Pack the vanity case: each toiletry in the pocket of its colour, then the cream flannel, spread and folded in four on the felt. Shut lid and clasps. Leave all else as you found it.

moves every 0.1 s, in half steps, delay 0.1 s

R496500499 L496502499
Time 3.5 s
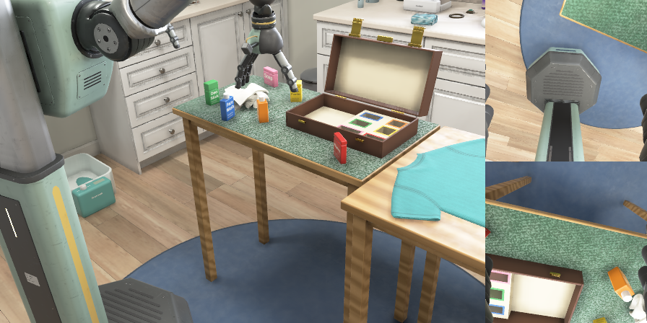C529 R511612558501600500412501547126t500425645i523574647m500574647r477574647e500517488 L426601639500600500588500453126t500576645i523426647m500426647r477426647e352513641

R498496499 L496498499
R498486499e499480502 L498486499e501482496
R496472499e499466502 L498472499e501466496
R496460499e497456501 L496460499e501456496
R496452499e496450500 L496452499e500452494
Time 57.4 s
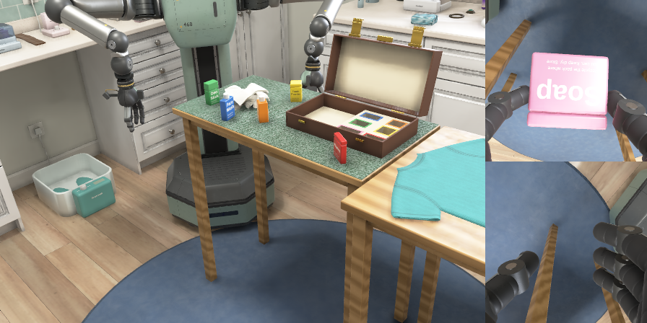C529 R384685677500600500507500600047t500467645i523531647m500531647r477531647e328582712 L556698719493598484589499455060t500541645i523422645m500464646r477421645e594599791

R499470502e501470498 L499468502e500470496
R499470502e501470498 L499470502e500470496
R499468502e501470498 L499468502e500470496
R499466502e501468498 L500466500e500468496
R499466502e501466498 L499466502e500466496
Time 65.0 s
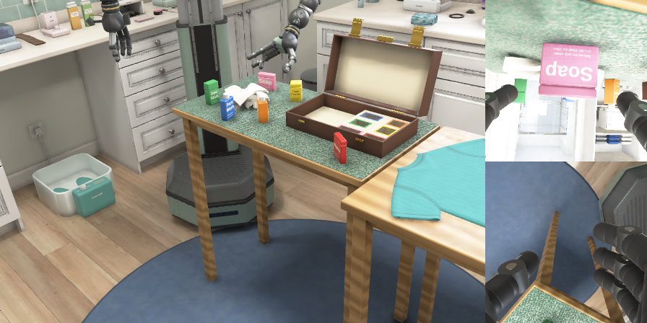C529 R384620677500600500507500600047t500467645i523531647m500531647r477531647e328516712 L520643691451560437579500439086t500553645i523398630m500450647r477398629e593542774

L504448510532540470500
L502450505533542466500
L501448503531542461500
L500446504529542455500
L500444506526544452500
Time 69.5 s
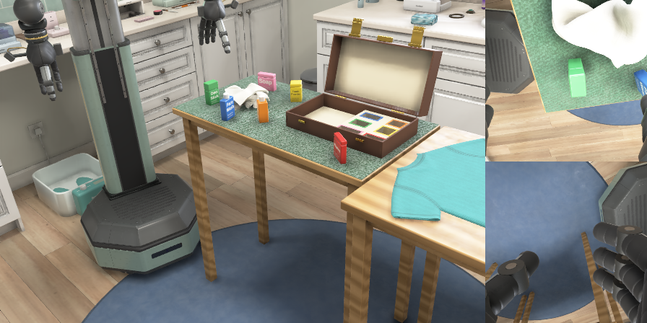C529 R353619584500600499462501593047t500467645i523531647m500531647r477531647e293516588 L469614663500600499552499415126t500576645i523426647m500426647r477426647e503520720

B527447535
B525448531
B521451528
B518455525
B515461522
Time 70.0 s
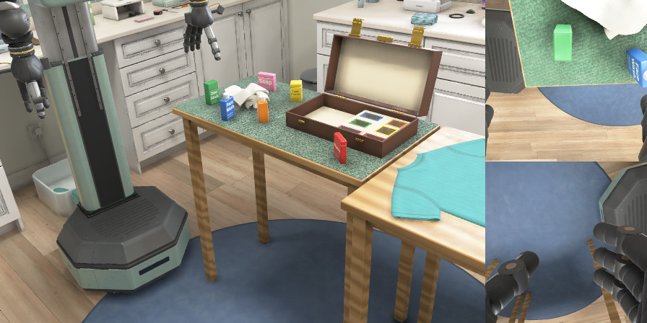C529 R354620556500600500452500588047t500467645i523531647m500531647r477531647e293517555 L459614648500600500562500422126t500576645i523426647m500426647r477426647e487520709

B514466520
R506502500500500500500 B511472517
B509477514
B507484510
B505490506
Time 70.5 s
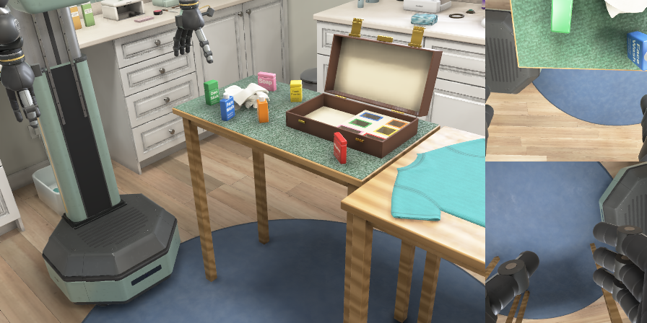C529 R355620544500600500446500584047t500467645i523531647m500531647r477531647e294517538 L454614642500600500567500426126t500576645i523426647m500426647r477426647e478520704

B502495502
B501497503
B503496509
B506493516
B508489522
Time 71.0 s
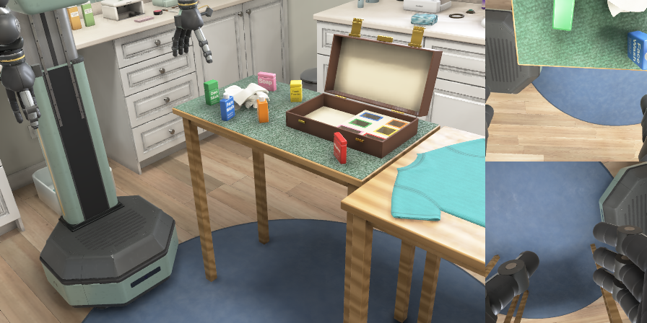C529 R358619542501600499444501583047t500467645i523531647m500531647r477531647e297517533 L455614643500600499569499428126t500576645i523426647m500426647r477426647e476520704

B510485528
B513482534
B516479541
B517477546
B519475552
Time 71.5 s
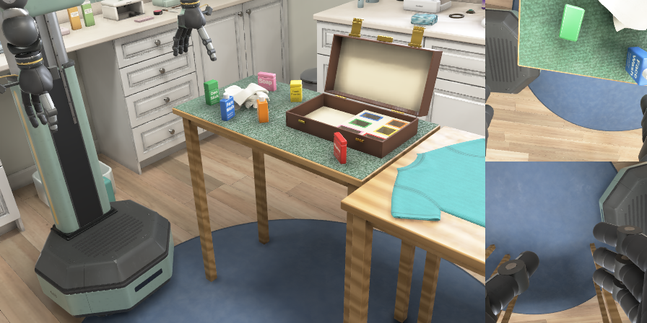C529 R374619533500600500433501574047t500467645i523531647m500531647r477531647e315517517 L456614647500600500579500438126t500576645i523426647m500426647r477426647e468520711

B522472557
B524470562
B525467567
B526466569
B528464573
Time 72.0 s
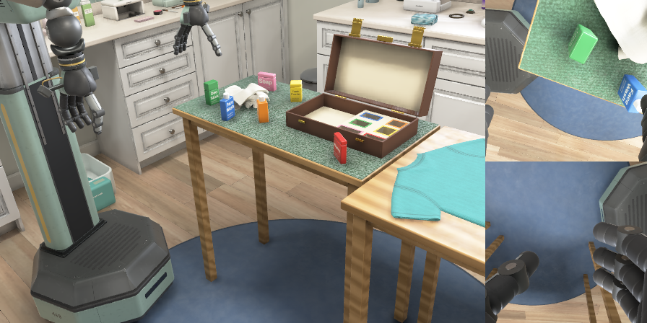C529 R405619525500600500417500555047t500467645i523531647m500531647r477531647e352517495 L457614655500600500591500459126t500576645i523426647m500426647r477426647e453520721

B530464576
B530463578
B532461582
B532460583
B532460582
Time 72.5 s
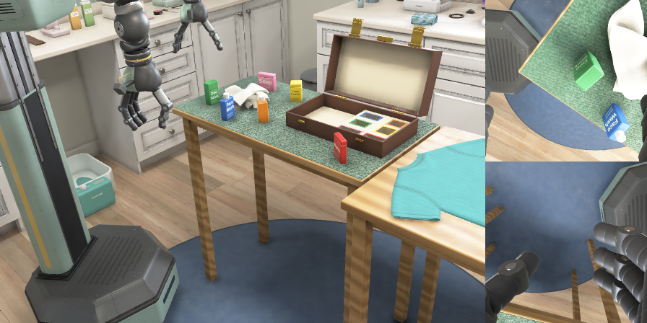C529 R446619527501600500404500527047t500467645i523531647m500531647r477531647e404517482 L455614666500600500599500489126t500576645i523426647m500426647r477426647e432520728

B532460581
B534460585
B535462584
B532462580
B529462577
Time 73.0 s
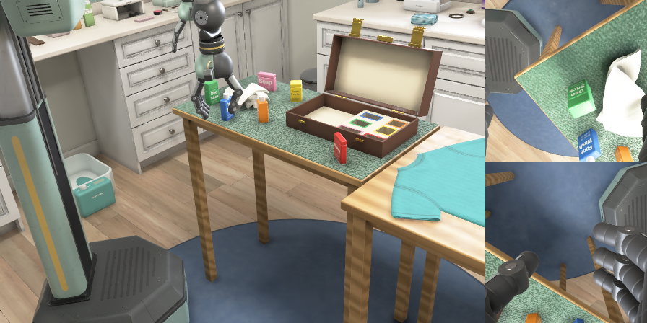C529 R485620541500600500400500496047t500467645i523531647m500531647r477531647e456517481 L451614677500600499598500520126t500576645i523426647m500426647r477426647e410519727

B528462576
B528463574
B529464571
B526468567
B523471563
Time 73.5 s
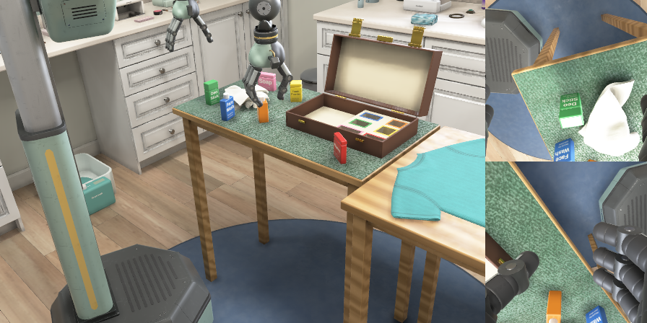C529 R515620562500600500405500469047t500467645i523531647m500531647r477531647e503517498 L445615683500600500589500546126t500576645i523426647m500426647r477426647e387520721

B521473559
B519475553
B516477546
B514480540
B513483535
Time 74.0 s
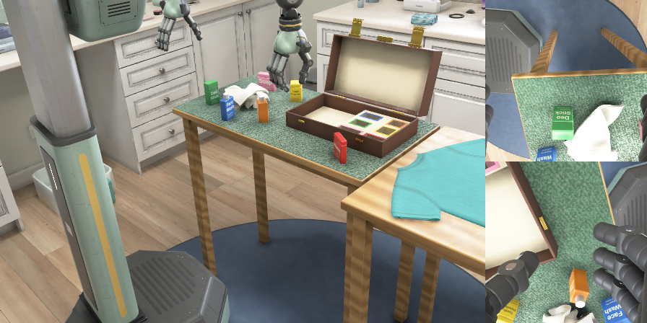C529 R531620582500600500413500451047t500467645i523531647m500531647r477531647e532517517 L438614687500600500578500563126t500576645i523426647m500426647r477426647e374520713

B511486529
B508488523
B505492516
B504495509
hold
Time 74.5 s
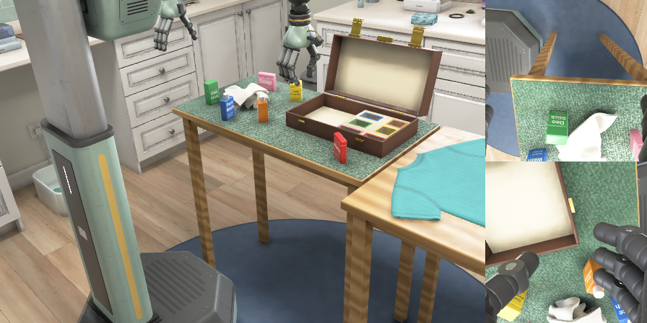C529 R536620591500600500417500444047t500467645i523531647m500531647r477531647e542517526 L435614688500600500573500569126t500576645i523426647m500426647r477426647e369520709

hold
hold
hold
hold
hold
R495504517500498500500 L501502507500498500500t500497500i500503500m500503500r500503500
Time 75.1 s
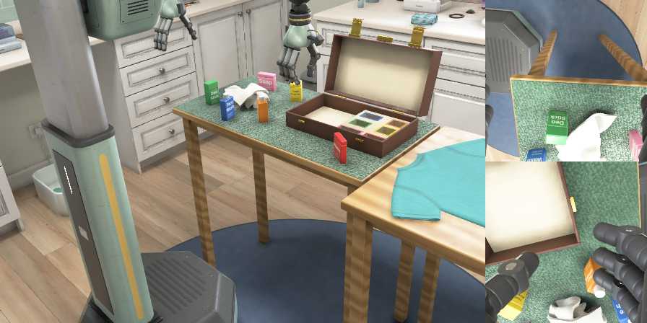C529 R536620591500600500417500444047t500467645i523531647m500531647r477531647e542517526 L435614688500600500573500569126t500576645i523426647m500426647r477426647e370520709

R488506540500494500500 L505504515t500494500i500506500m500506500r500506500e507486499
R481510570500490500500 L505504519500498500500t500491500i500509500m500509500r500509500e507480499
R475514595500488500500 L502504516500498500500t500490500i500510500m500510500r500510500e510484497
R470518617500484500500 L501502509t500490500i500510500m500510500r500510500
R468518623500482500500 L499502504t500492500i500510500m500511500r500511500
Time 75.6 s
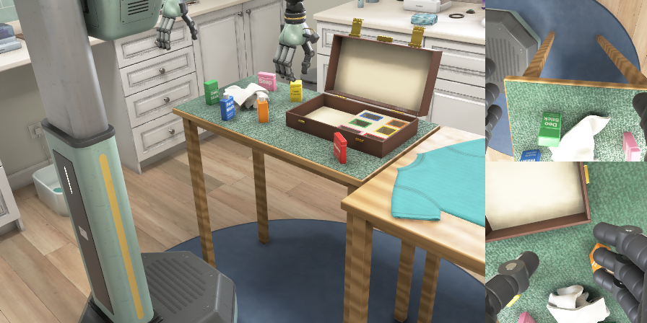C529 R532622609500600500422500438047t500467645i523531647m500531647r477531647e542517549 L437615692500600500571500570111t500566645i523437647m500437647r477437647e371517709

R466518628503482499500 Lt500493500i500511500m500511500r500511500
R466518628503484499500 Lt500494500i500511500m500511500r500511500
R467518625500484500500e445508627 Lt500493500i500511500m500511500r500511500
R468518627500482500500 Lt500493499i500511500m500511500r500511500
R470518628503482499500 Lt500492499i500511500m500512500r500511500
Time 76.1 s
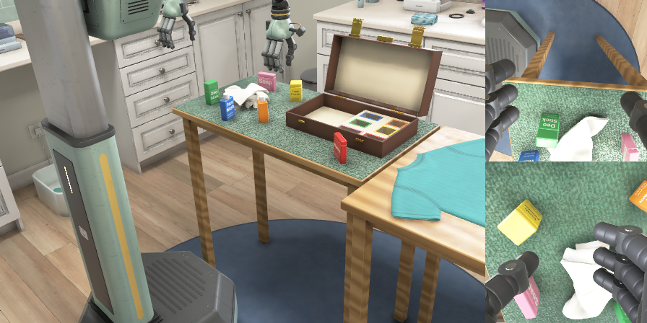C529 R524627645500600499433499426047t500467645i523531647m500531647r477531647e530522585 L437615692500600500571500570085t500556646i523453647m500453647r477453647e371518709

R468518623503482499500 Lt500491500i500511500m500512500r500512500
R471524611503484499500 Lt500490500i500511500m500510500r500510500
R478530592503488499500 Lt500490500i500505500m500505500r500505500
R488532556503492499500 Lt500490500i500504500m500503500r500504500
R494530526 Lt500490500
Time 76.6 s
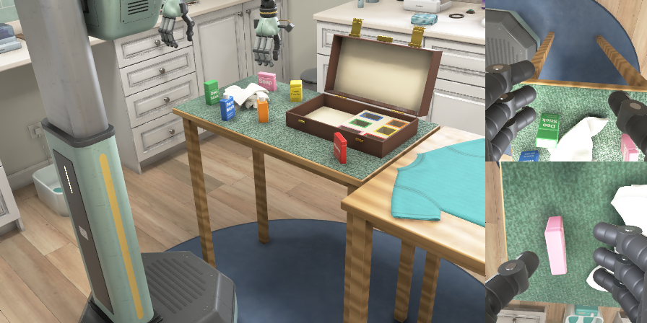C529 R516634676500600500445499417047t500467645i523531647m500531647r477531647e507532609 L436615693500600500571500570059t500544645i523466647m500467647r477466647e371517709

R502518505 Lt500498500r500501500
R503506497 Lt500495499i500505499m500504499r500504499
Lt500499500i500501500m500501500r500501500
R500502496500500500500 Lt500495500
Lt500494499i500502500m500502500r500502500
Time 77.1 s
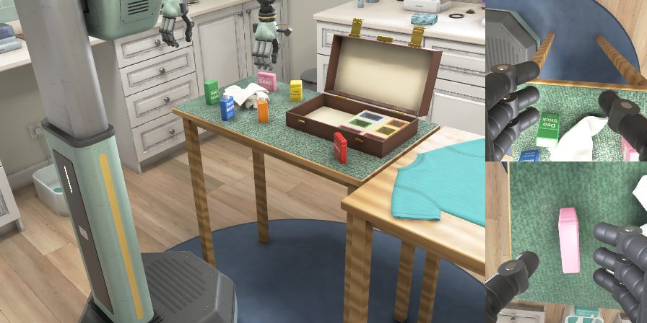C529 R517637678500600500445500416047t500467645i523531647m500531647r477531647e505534610 L437615692500600500571500570050t500537645i523469647m500469647r477469647e371517709

Lt500488498i500505499m500505499r500505499
Lt500498500i500499500m500499500r500499500
hold
hold
R502502494 L500502494
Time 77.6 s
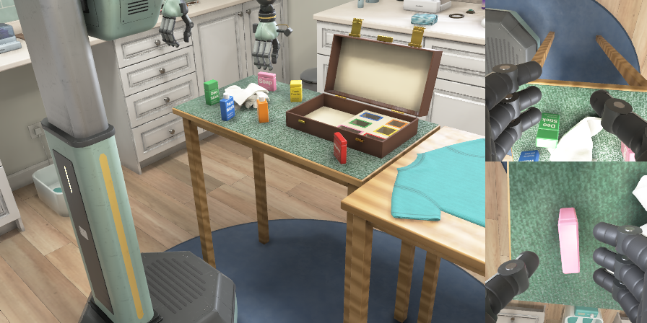C529 R517637678500600500446500416047t500467645i523531647m500531647r477531647e505534610 L437615692500600500571500570045t500532645i523469647m500469647r477469647e371517709

hold
R500502496
hold
hold
R492512499t500504500i500496500m500496500r500496500
R485526500t500506500i500494500m500495500r500494500
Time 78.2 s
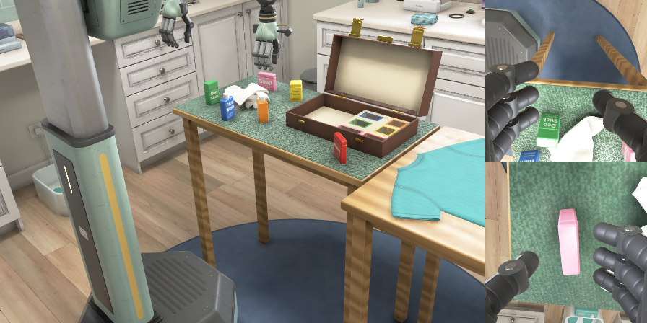C529 R516638678500600500445500416046t500467645i523531647m500531647r477531647e505535610 L437615692500600500571500570046t500533645i523469647m500468647r477469647e371518709

R485536500500502500500m500495500
R488540502t500506500i500494500m500495500r500494500
R494536500t500506500i500494500m500495500r500494500
R497528497t500506500i500494500m500495500r500494500
R500514496t500506500i500494500m500495500r500494500
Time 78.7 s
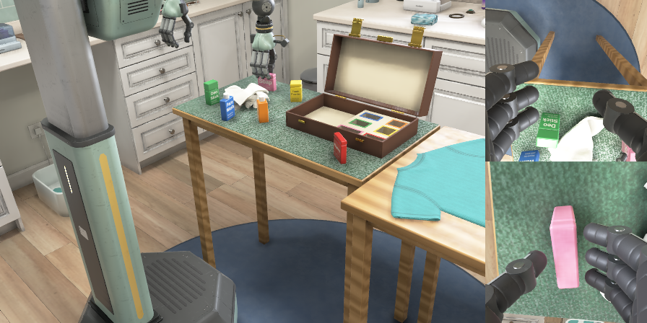C529 R514647679500600500445500417030t500476645i523522647m500523647r477522647e500542612 L437615692500600500571500570046t500533645i523469647m500468647r477469647e371518709

R498506495t500506500i500494500m500495500r500494500
Rt500506500i500494500m500495500r500494500e496506500
Rt500506500i500494500m500495500r500494500
Rt500501500i500497500m500495500r500497500
Rt500501499i500499499m500495500r500499499
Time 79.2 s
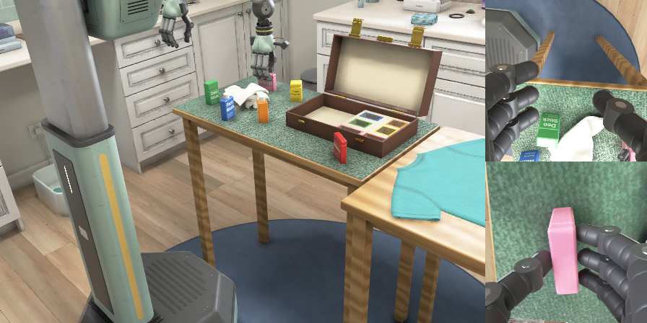C529 R513648678500600500445500417018t500480646i523516648m500517647r477516648e500544612 L437615692500600500571500570046t500533645i523469647m500468647r477469647e371518709

Rt500503499i500497499m500499500r500497499
Rt500508497i500496498m500499499r500496498
Rt500512496i500494498m500497498r500494498
Rt500515495i500493498m500495498r500492498
R499496497t500514495
R499482497i500492498
R500460496m500494498r500492497
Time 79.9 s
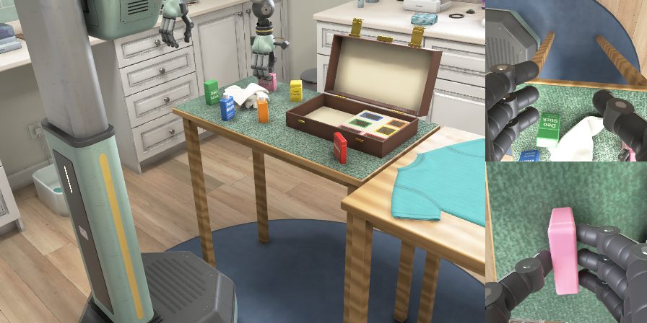C529 R513647678500600500445500417016t500482645i523516647m500516647r477515647e501542612 L437615692500600500571500570046t500533645i523469647m500468647r477469647e371518709

R502430494
R503410493
R509400478
R517406457500502500500
R535438424501504498500
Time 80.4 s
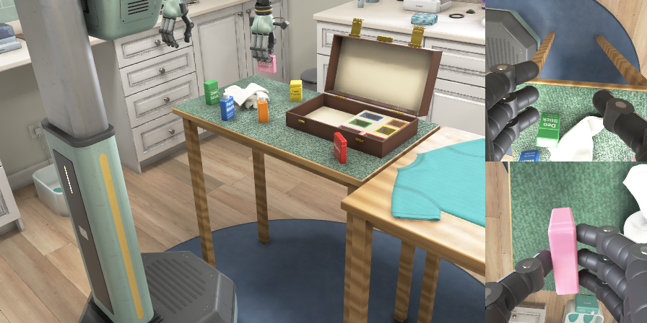C529 R515625676500600500445500417016t500482645i523515647m500516647r477515647e513525604 L437615692500600500571500570046t500533645i523469647m500468647r477469647e371518709

R550478391501506498500 L501500496
R561496376503506499500
R559500375503506497500e574476390
R557502374501508496500
R554500377501508498500
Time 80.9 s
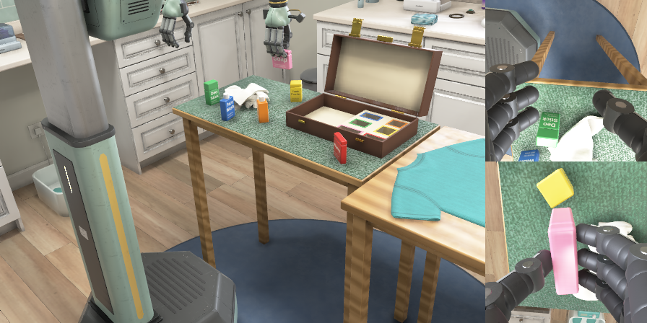C529 R529620646503600503440504420016t500482645i523515647m500516647r477515647e535518574 L437615692500600500571500570046t500533645i523469647m500468647r477469647e371518709

R556500376501506498500
R557500379501506496500
R557502379501506496500
R558502377501506498500e512494378
R556502378501506498500e502494382
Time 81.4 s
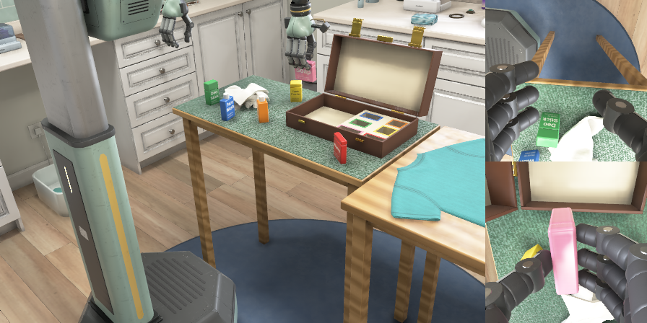C529 R544620612507600504435507424016t500482645i523515647m500516647r477515647e543518539 L437615692500600500571500570046t500533645i523469647m500468647r477469647e371518709

R555502380501508496500e493500377
R557500380501508496500e485510377
R557502380501506496500e476514383
R550514391501506496500e472524398
R545528404501506496500e472532415
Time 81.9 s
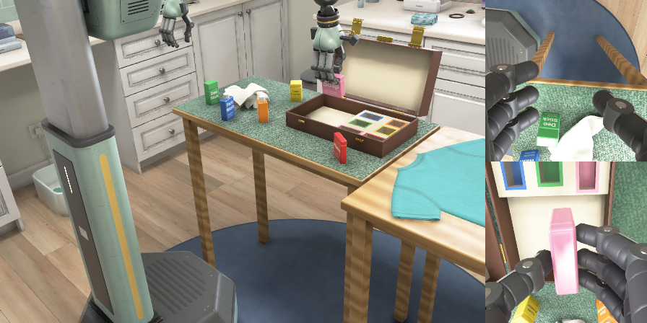C529 R560620579509599506431511429016t500482645i523515647m500516647r477515647e538522506 L437615692500600500571500570046t500533645i523469647m500468647r477469647e371518709

R528550436
R512562475
R502556494
R497542501e506518507
R496522500e501512503
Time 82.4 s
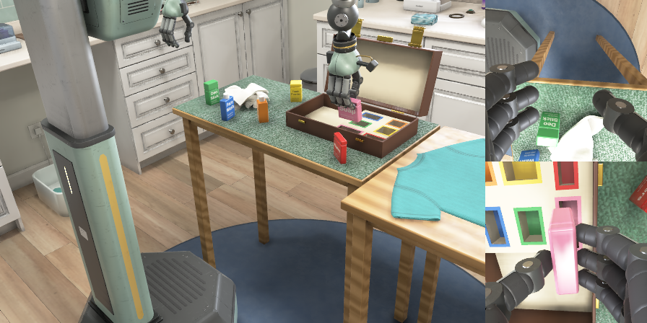C529 R565634567511599506429511430016t500482645i523515647m500516647r477515647e536529502 L437615692500600500571500570046t500533645i523469647m500468647r477469647e371518709

Re500502500
hold
hold
hold
hold
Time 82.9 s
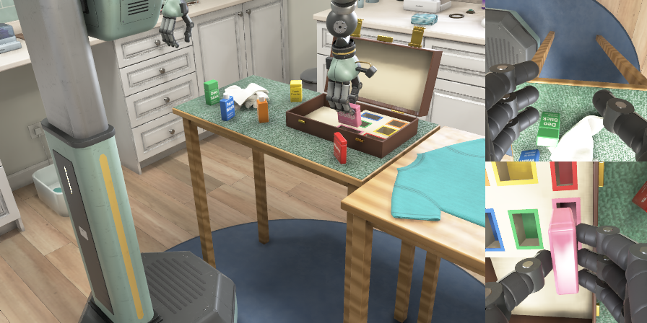C529 R565635566511599506429512430016t500482645i523515647m500516647r477515647e536529501 L437615692500600500571500570046t500533645i523469647m500468647r477469647e371518709

R497500501
R496500505
hold
hold
hold
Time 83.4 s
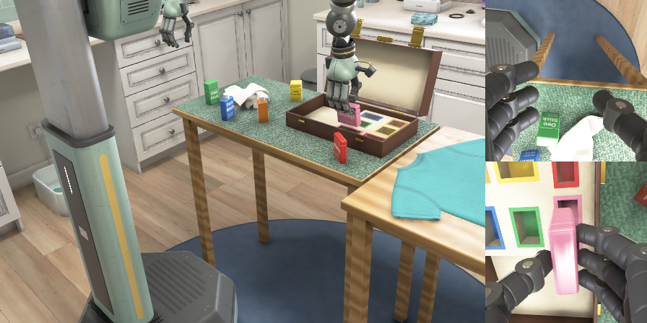C529 R565635567511599506429512430016t500482645i523515647m500516647r477515647e536529502 L437615692500600500571500570046t500533645i523469647m500468647r477469647e371518709

R498510495499502502500
R499520491497502501500
R499518493
R498512499500500500500
R498510499t500512496i500491497
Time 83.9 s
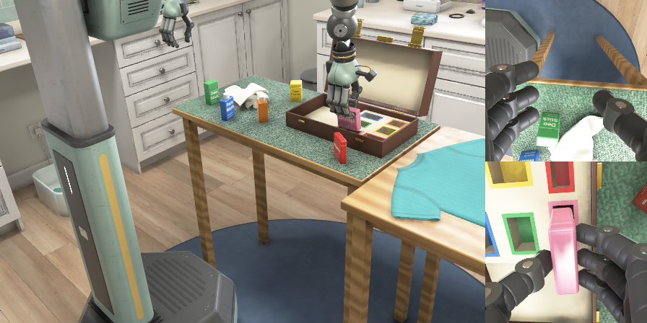C529 R565639566510599504429510431016t500482645i523515647m500516647r477515647e537530503 L437615692500600500571500570046t500533645i523469647m500468647r477469647e371518709

R496508499
R492504499
R492504499
R494504498499500502500
R498508499499500504500
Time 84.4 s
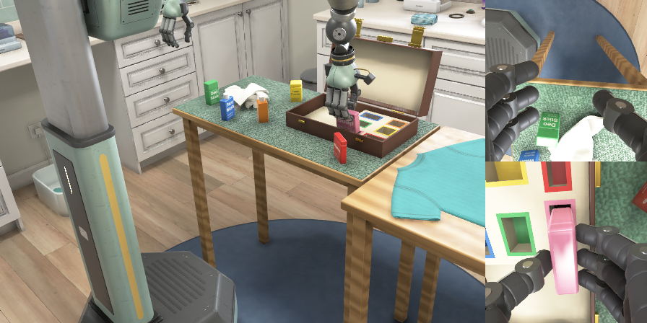C529 R564640566510599504428510431016t500481646i523515647m500516647r477515647e537531503 L437615692500600500571500570046t500533645i523469647m500468647r477469647e371518709

R504514501495500507500
R506518502493500512500
R507520505492500514500
R507520505493500512500
R503518503494500509500
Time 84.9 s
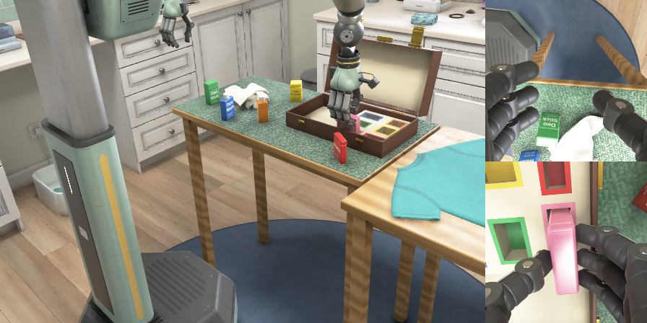C529 R566644567500600499428500431016t500481646i523515647m500515647r477515647e540532513 L437615692500600500571500570046t500533645i523469647m500468647r477469647e371518709

R502514501496500505500
R500508500
hold
hold
hold
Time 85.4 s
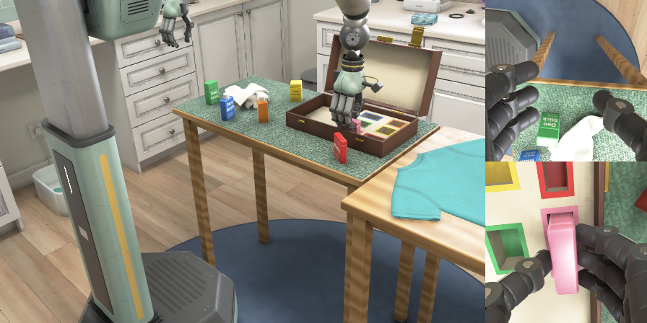C529 R566647567497600497428496431016t500481646i523515647m500515646r477515647e541533516 L437615692500600500571500570046t500533645i523469647m500468647r477469647e371518709

Rt500506498i500496499m500497499r500496499
R498500499t500499500i500499500m500499500r500499500
R498498499i500501500m500501500r500501500
R498494499m500501500
R498482499t500500499i500501500m500502500r500501500
R497466503500498500500t500499500i500501500r500502500
R489444522500494500500t500495500i500505500m500505500r500505500
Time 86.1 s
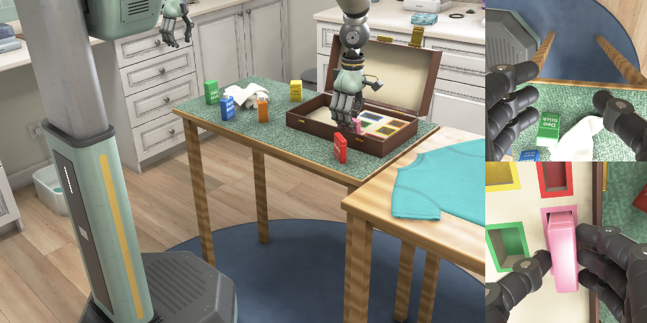C529 R566644567497600497428496431020t500479646i523517648m500517647r477517647e541531514 L437615692500600500571500570046t500533645i523469647m500468647r477469647e371518709

R477432542501490498500t500493499i500509499m500508499r500508499
R459450574501484498500t500490499i500511499m500511500r500510499
R446478601500478500500t500490499i500512499m500512500r500511499e516484578
R439494615500474500500t500489500i500512500m500512500r500512500e515484601
R440500616501472498500t500488500i500512500m500512500r500512500
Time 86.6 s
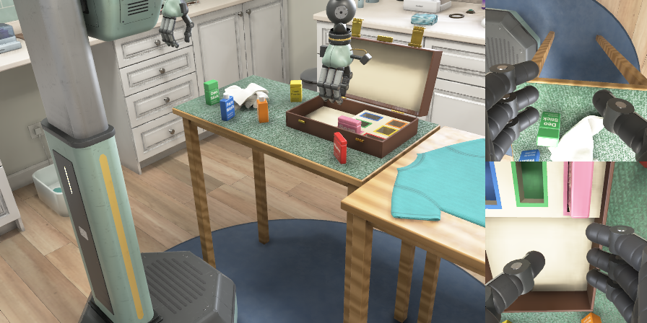C529 R557632586498600497439497421042t500469645i523529647m500529647r477528646e544527528 L437615692500600500571500570046t500533645i523469647m500468647r477469647e371518709

R439502614503474499500i500509500r500510500
R437502613502474501500r500506500
R437500613502474501500
R441500614503474499500
R450502618503472499500e468496617
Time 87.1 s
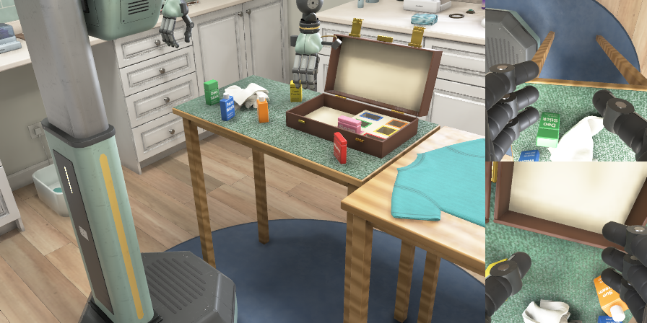C529 R541632619499600498462498408062t500460645i523539647m500539647r477539647e542528559 L437615692500600500571500570046t500533645i523469647m500468647r477469647e371517709

R466502618503472499500
R496504606503474499500
R523510582503478499500
R528518548503486499500
R518524520502494501500
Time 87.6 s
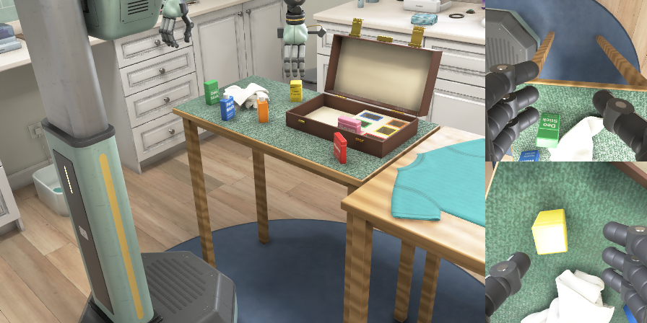C529 R539633648500600499484499401062t500459645i523539647m500539646r477539647e531530583 L437615692500600500571500570046t500533645i523469647m500468647r477469647e371518709

R508518501
R503506497503500499500
R499500497
hold
R499502497t500502500i500498500m500498500r500498500
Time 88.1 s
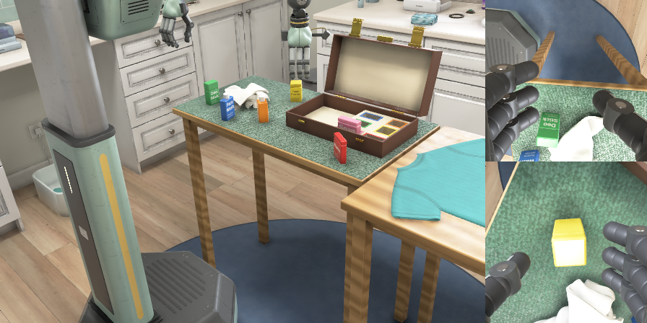C529 R541636649500600500486500401062t500459645i523539647m500539646r477539647e531531583 L437615692500600500571500570046t500533645i523469647m500468647r477469647e371518709

R493514497t500505500i500495500m500495500r500495500
R484526496t500509500i500491500m500491500r500491500
R483536495t500511500i500489500m500489500r500489500
R485542494t500512500i500488500m500488500r500488500
R491538496t500502500i500499500m500499500r500499500
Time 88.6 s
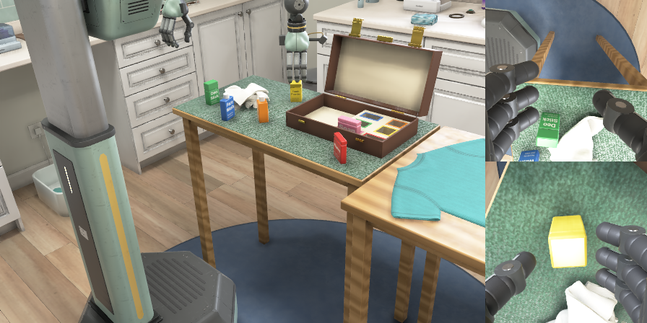C529 R538642649500600500486500401045t500467645i523530647m500530647r477530647e530536584 L437615692500600500571500570046t500533645i523469647m500468647r477469647e371518709

R496530499t500507498i500496499m500497499r500496499
R501516498t500502500i500498500m500498500r500498500
Rt500501500i500499500m500499500r500499500
Rt500505499i500498500m500497500r500498500
Rt500511497i500495499m500495499r500495499
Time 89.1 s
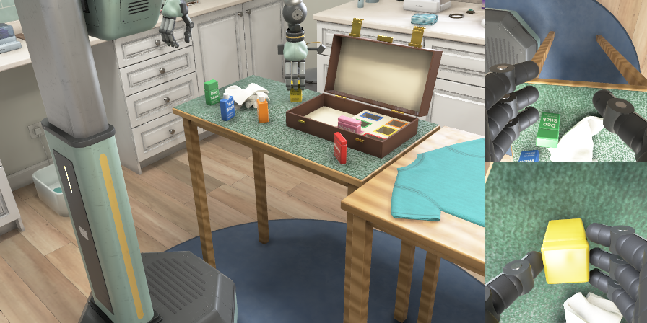C529 R537647649500600500486500401037t500472645i523526647m500526647r477526647e529538585 L437615692500600500571500570046t500533645i523469647m500468647r477469647e371518709

Rt500514496i500493498m500493498r500493498
Rm500493498
Rt500513496i500493498m500490498r500492498
Rr500492498
Ri500494499
Ri500495499m500491498
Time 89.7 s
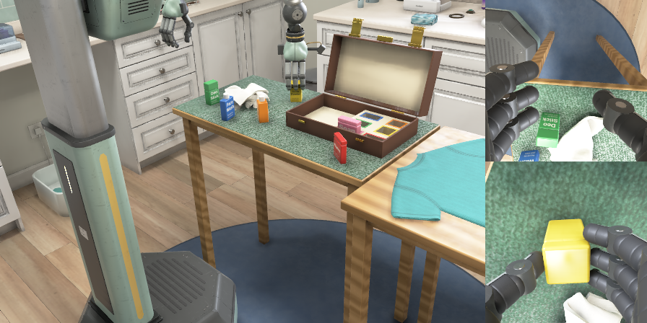C529 R537647649500600500486500401033t500475644i523522646m500525646r477524646e529538585 L437615692500600500571500570046t500533645i523469647m500468647r477469647e371518709

hold
hold
R500500496
hold
Rt500512497i500496499m500492498r500493499
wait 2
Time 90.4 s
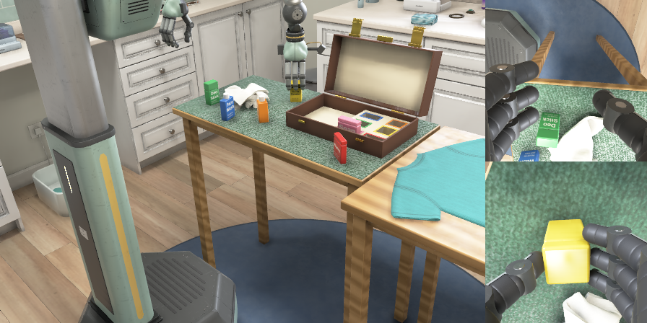C529 R537647648500600500486500401033t500475644i523523646m500525646r477524646e530538585 L437615692500600500571500570046t500533645i523469647m500468647r477469647e371518709

R500484496i500497499r500494498
R500462496
R501432496t500510497
R502410494500502500500i500497500m500493498
R509402484500504500500
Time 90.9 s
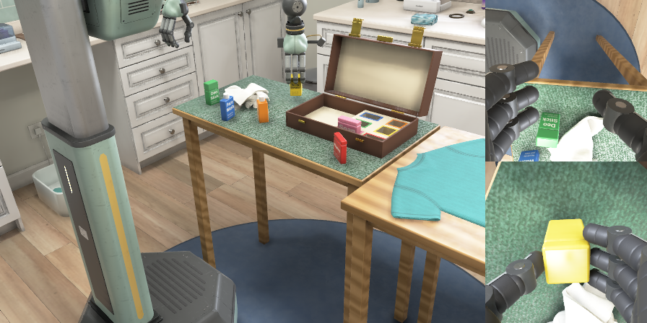C529 R538636648500600500485500401033t500475644i523523646m500526646r477524646e532530581 L437615692500600500571500570046t500533645i523469647m500468647r477469647e371518709

R517406468500506500500
R539438434500512500500e527452438
R560474405499520497500
R568494389499524497500
R570500386501524498500r500495499
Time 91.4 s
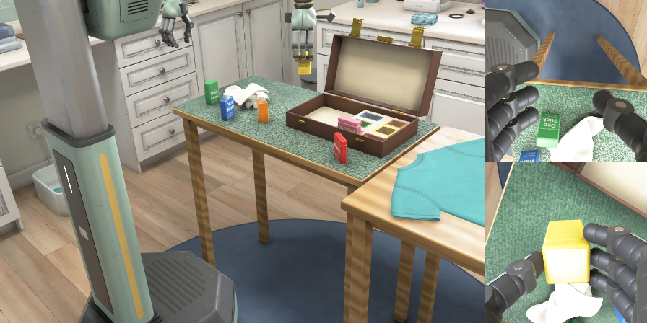C529 R547619632502600500473501404033t500475644i523523647m500526646r477525646e540520561 L437615692500600500571500570046t500533645i523469647m500468647r477469647e371518709

R568504389501522498500t500509497
R569502388499522497500
R567500391500522496500e506494410
R567500393500524496500e500492418
R567502391499524497500
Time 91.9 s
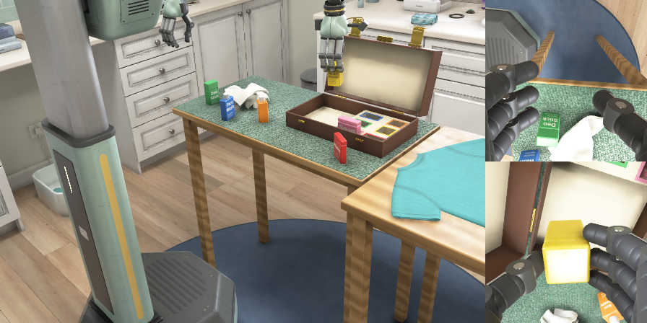C529 R566619601505600500453502412033t500475644i523523647m500526646r477525646e543520533 L437615692500600500571500570046t500533645i523469647m500468647r477469647e371518709

R571500388499524497500
R570500390500522496500
R567504393500522496500
R558520405499520497500
R547540422499516497500
